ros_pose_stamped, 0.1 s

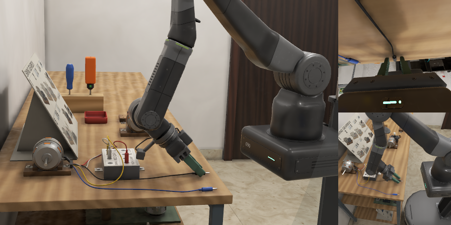R 348 -30 16, -69 14 -71, -20 -98 0, 30. Camera 896 1153 484, -35 -91 -23, -94 35 4
pose: {position: {x: 0.3479, y: -0.0296, z: 0.0159}, orientation: {x: -0.921, y: 0.095, z: 0.376, w: 0.038}}
gripper: {position: 0.0300}

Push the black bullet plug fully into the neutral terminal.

pose: {position: {x: 0.3479, y: -0.0296, z: 0.0163}, orientation: {x: -0.921, y: 0.095, z: 0.376, w: 0.038}}
gripper: {position: 0.0000}
